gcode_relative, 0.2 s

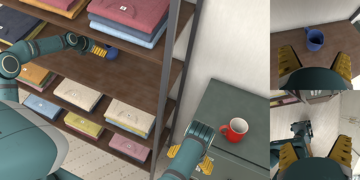R 330 -340 252, 0 0 -100, 0 -100 0, 87. L 748 268 120, 69 -33 -64, -43 -90 0, 87. Camera -95 -355 1208, 52 26 -82, 45 -89 0

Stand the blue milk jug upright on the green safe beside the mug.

T2 G91 G1 X2.0 Y-0.7 Z-1.6 A0.0 B0.0 C0.0 S87.2
